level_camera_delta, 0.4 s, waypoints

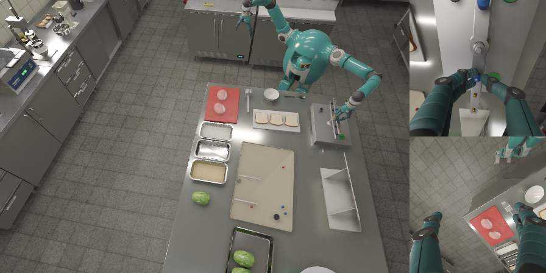R 286 1095 1691, 0 100 0, 76 0 -66, 126, tips 0 -75 146, 12 74 147, -12 74 147. L 964 1362 994, -6 100 -4, 99 5 -15, 4, tips 0 12 145, 12 -7 146, -12 -10 146. Base. Camera 1540, -2 85 53, 100 3 0

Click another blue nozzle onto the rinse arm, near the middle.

R500500500 L500501500500500500504t500503500i500497500m500497500 B500500500
